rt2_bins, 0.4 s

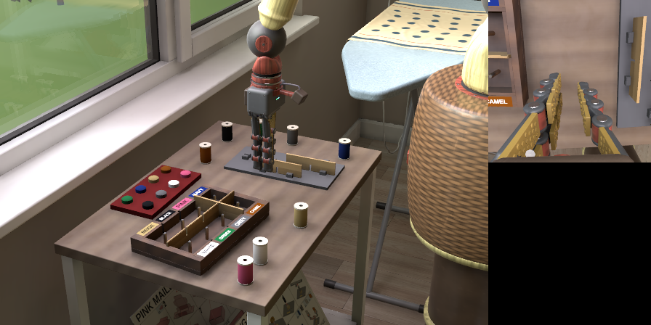R 494 137 834, -1 0 -100, -4 -100 0, 20. Camera -85 1468 1541, 39 -81 -44, -90 -43 -1

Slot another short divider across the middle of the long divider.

0 119 63 123 129 127 136 216
